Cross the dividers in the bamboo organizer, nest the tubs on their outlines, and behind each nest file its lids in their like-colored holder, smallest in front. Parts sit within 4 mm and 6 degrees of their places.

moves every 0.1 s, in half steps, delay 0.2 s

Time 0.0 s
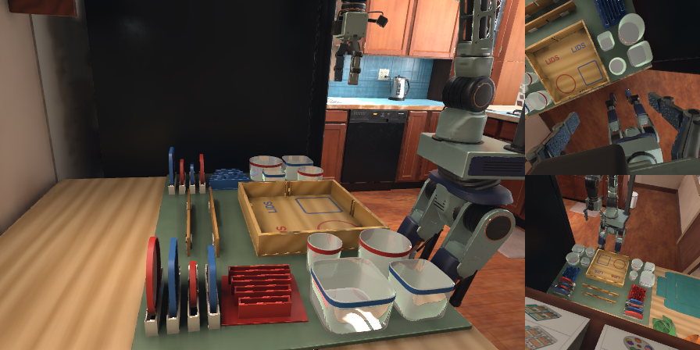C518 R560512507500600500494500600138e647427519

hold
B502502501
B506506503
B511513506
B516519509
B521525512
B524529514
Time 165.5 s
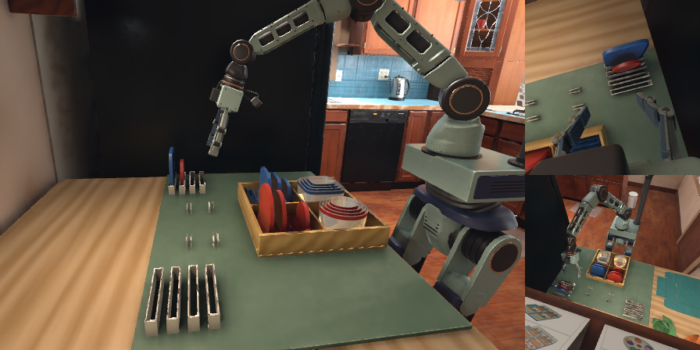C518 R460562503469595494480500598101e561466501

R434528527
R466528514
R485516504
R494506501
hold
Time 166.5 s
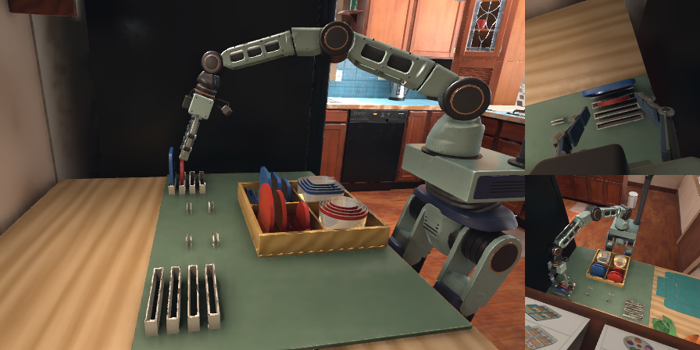C518 R442572512466594493480500598101e550488503

R494550499502500502500
R494542499
R498526500
hold
hold
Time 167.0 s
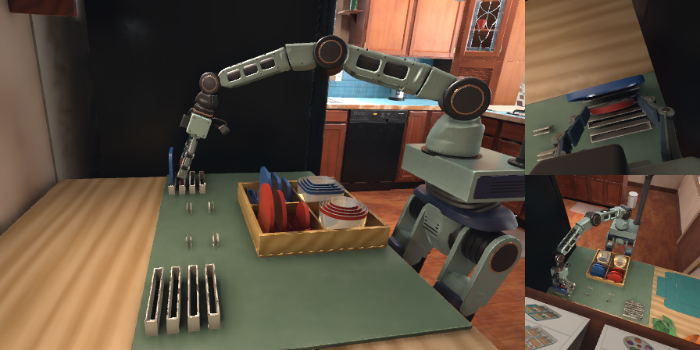C518 R440586511466594494480499598101e548495502

hold
R498500500500502500480
hold
hold
hold
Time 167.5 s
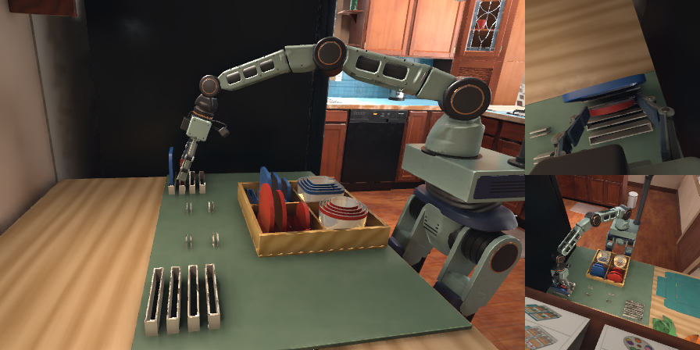C518 R440585511466594494481499598095e547495502

hold
hold
R500496500
R500480500500498500490
R502454500
R506422497
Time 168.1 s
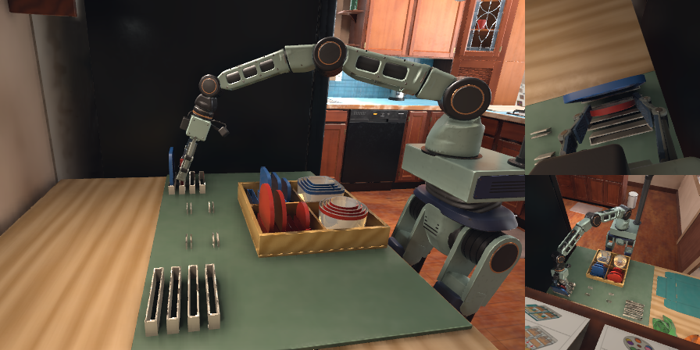C518 R440584511466594494480499598089e548494502

R511400491
R525394477
R542402459
R562422442
R576444430
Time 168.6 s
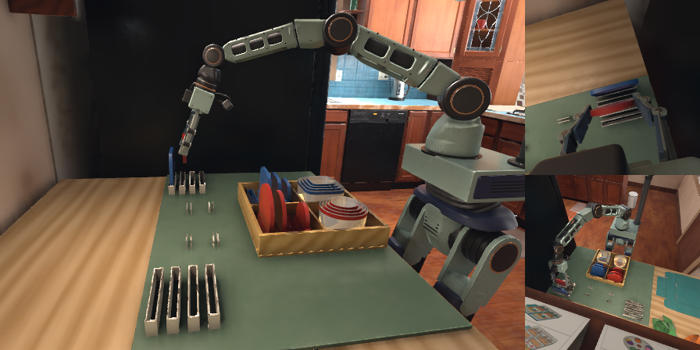C518 R445559506465593494480499598089e555474500

R585466421
R590482415e564420472
R590494415
R590500417
R588502417
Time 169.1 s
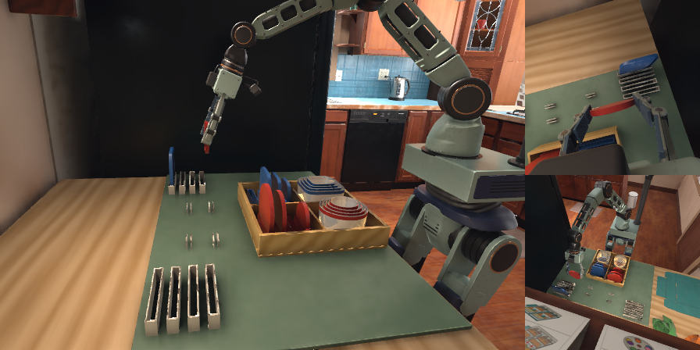C518 R468550485465593494480499598089e573449492

R591500413
R590500415
R590500417
R588500417
R588500417
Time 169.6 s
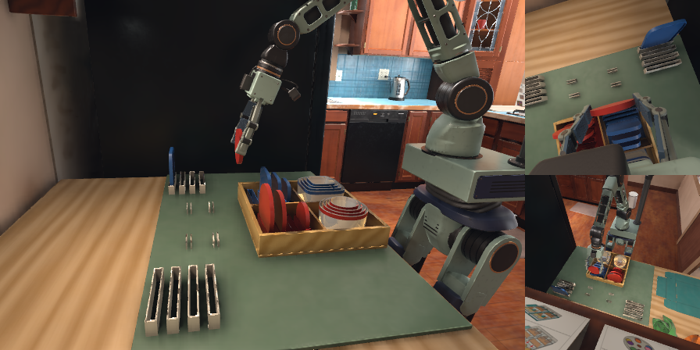C518 R495550459465593494480499598089e590437480

R588504419
R585512423
R572534433
R556558447
R537582463
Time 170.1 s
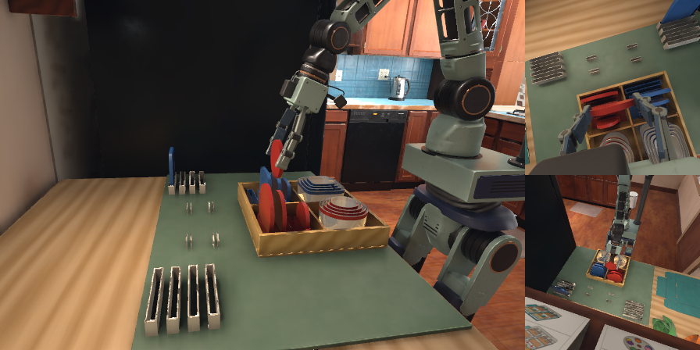C518 R517555439465594494480499598088e602432471

R523592477
R512578487498498500500
R505552495
R502524500
R500506502
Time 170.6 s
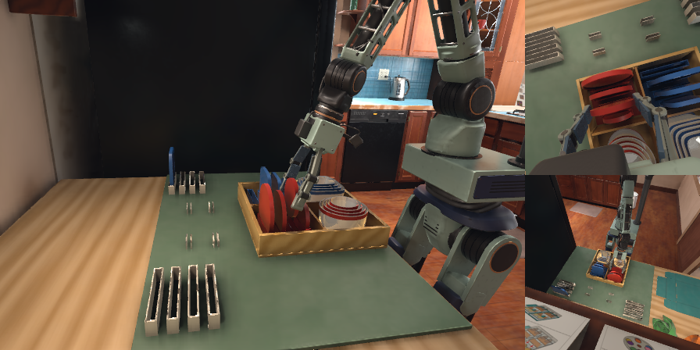C518 R521574434466594493480500598089e592437462

R500500500
hold
hold
R500506500500502498500
R500514500
R498524500
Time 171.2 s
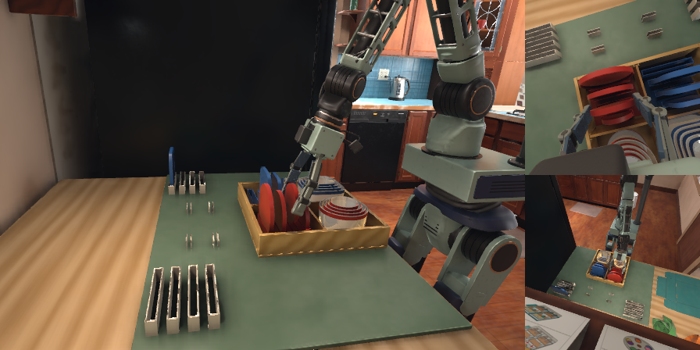C518 R521575434466594493480500598088e591438461

R500530498
R500530500
R500524500
R500514502
hold
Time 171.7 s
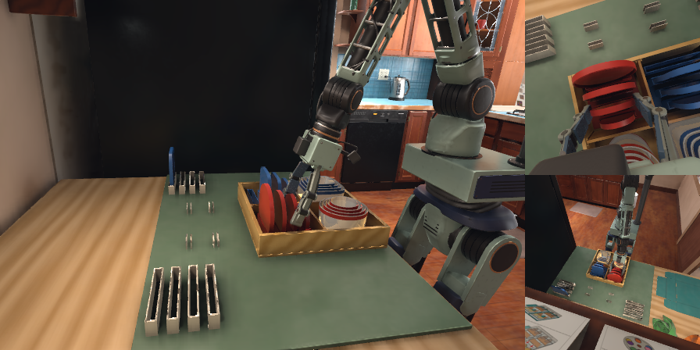C518 R521582434467594493480500598088e587441456

hold
R500502500500500500509
R500504500
R500506500
R500506500
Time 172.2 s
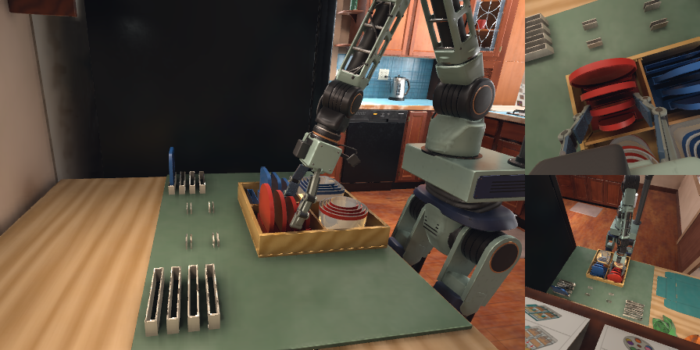C518 R521583434466594493480500598089e587441455

hold
hold
R500502500500500498529
hold
R500502500500500500500
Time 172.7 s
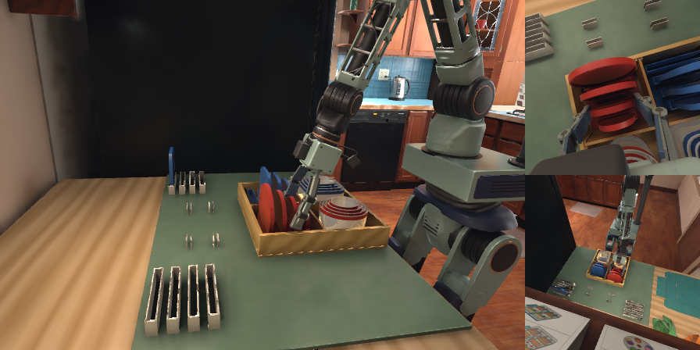C518 R521583434467594493480500598089e586442456

hold
R500500500
hold
R498488500
R500464500
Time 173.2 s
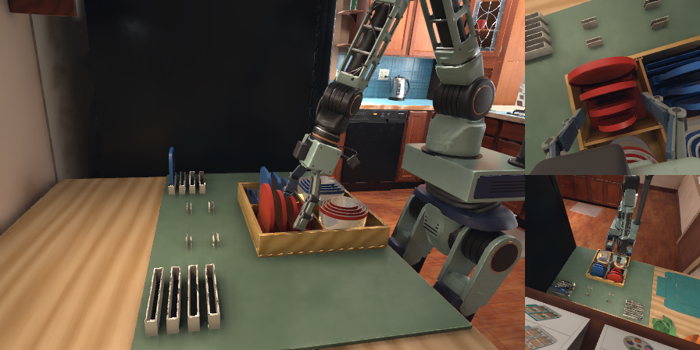C518 R521584434467594493480500598118e586442455

R495434505
R486406512
R468400526500500502500
R452416542
R434448556500500502500
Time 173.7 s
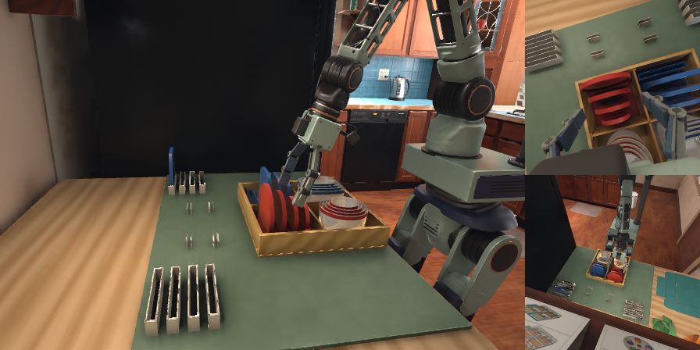C518 R518564437466594494480500598118e596434468

R414474571499500504500
R402492582499500504500
R398500585497500504500
R400500585497500506500
R402500586499500506500
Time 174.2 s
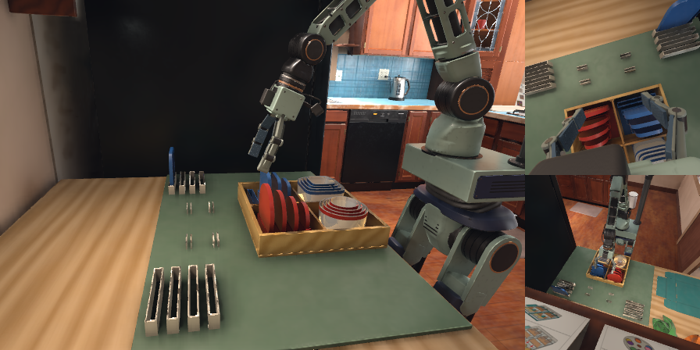C518 R495557457464593493480500598118e587438480

R402500586499500506500
R400500585499500508500e448548555
R400500585e448554554
R400500583499502506500e447560547
R398500583499502508500e448566543
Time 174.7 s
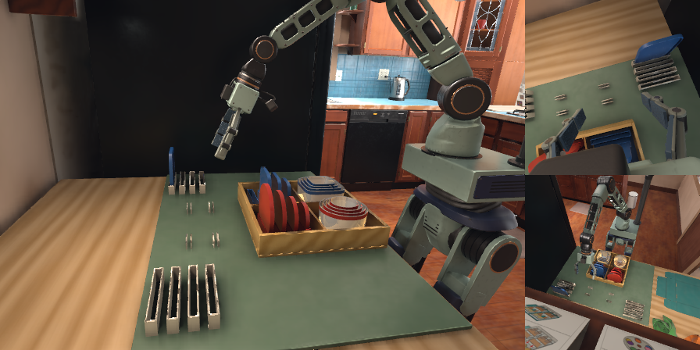C518 R468557481460591491480500598118e572451494

R400502585501500508500e448574541
R402506584501500508500
R404512580499502508500
R421520562
R448524541
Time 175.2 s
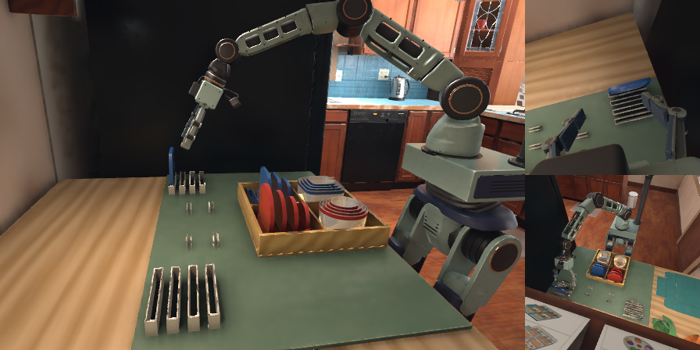C518 R441559504455589491480500598118e557474505

R473520521501500504500
R489510507
hold
hold
hold
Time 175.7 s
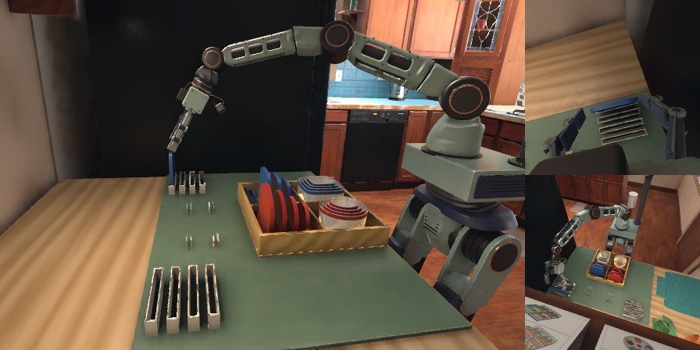C518 R434563510454588491480500598118e552485506

R494514499500500500517
R492532501
R492546499
R494548499
R494548499
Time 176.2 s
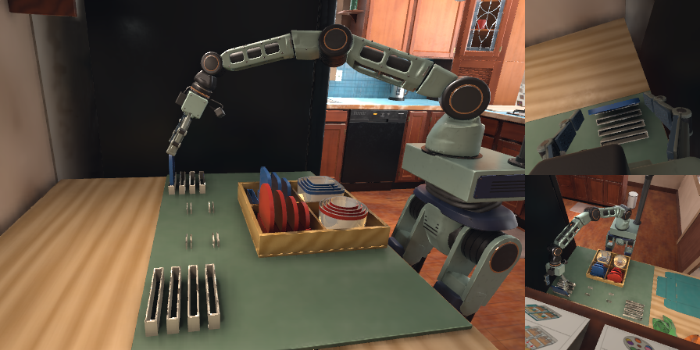C518 R432569510454588491480500598135e550489506

R494548497
R496542497
R496530499
R498518500
hold
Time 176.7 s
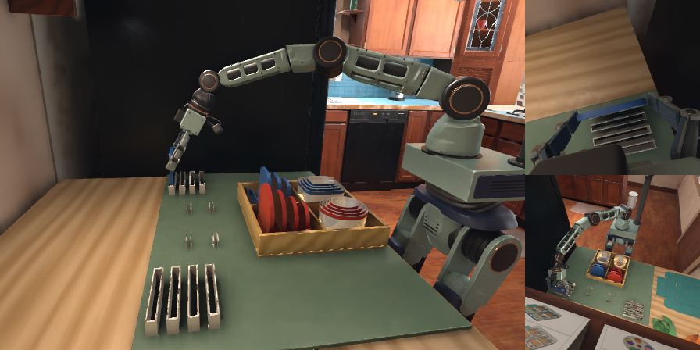C518 R431580510454588491480500598135e548497505

hold
hold
R500500502500500500480
hold
hold
hold
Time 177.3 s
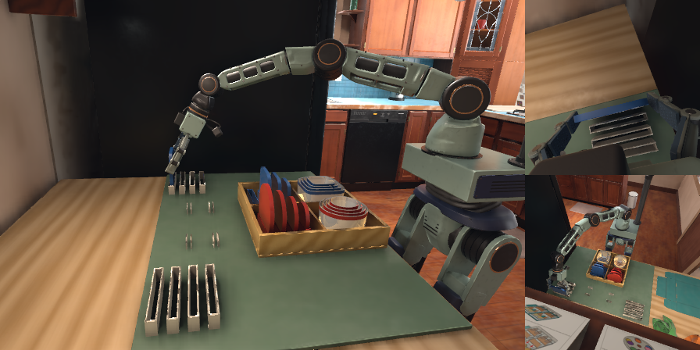C518 R431581510454588491480500598129e548497505

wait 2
R500498498
R500480498500500500490
R502460498
R506444499
R515442492
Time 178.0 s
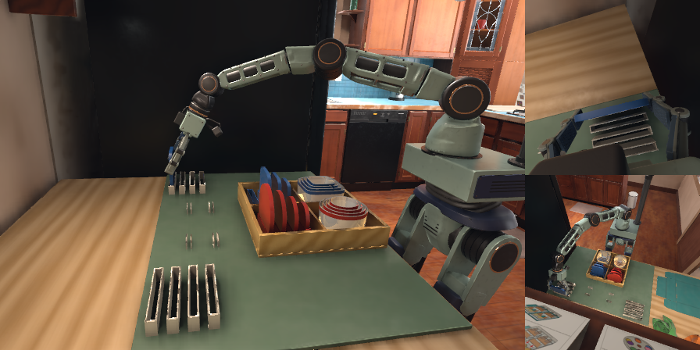C518 R431578509454588491480499598122e549494505

R542448475
R568458461
R588470449
R599482443
R603494437
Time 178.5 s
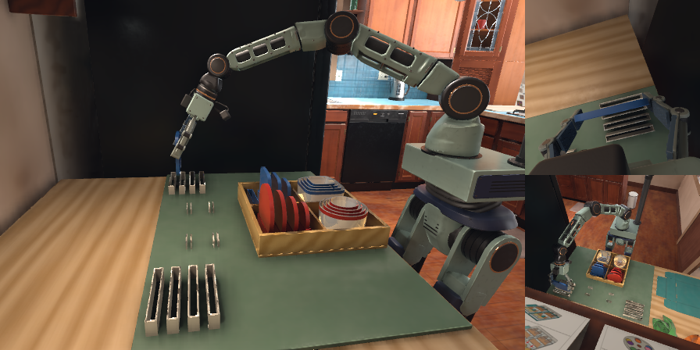C518 R442565503452588492481499598122e559470505

R605498440
R605502440
R601502439
R601506437
R601510439
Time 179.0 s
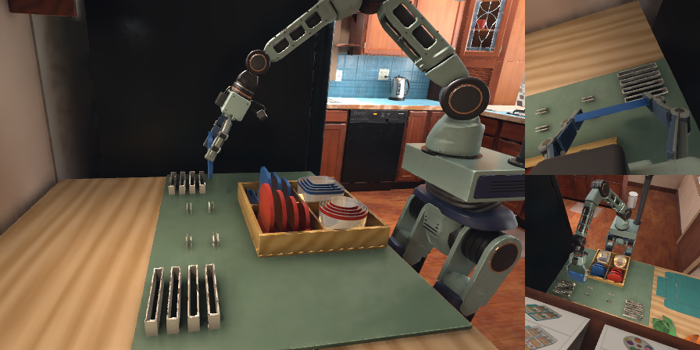C518 R470563487453588491481499598122e576448497

R594516444
R583522451
R557528463
R531528480
R513520492
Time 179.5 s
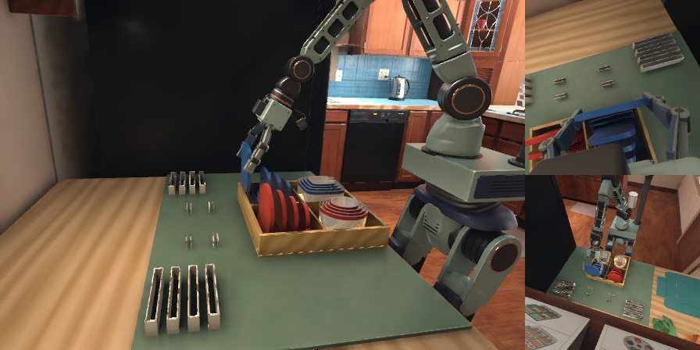C518 R495567471453588491481499598122e586439486

hold
R500500500500498500500
hold
hold
R500506500
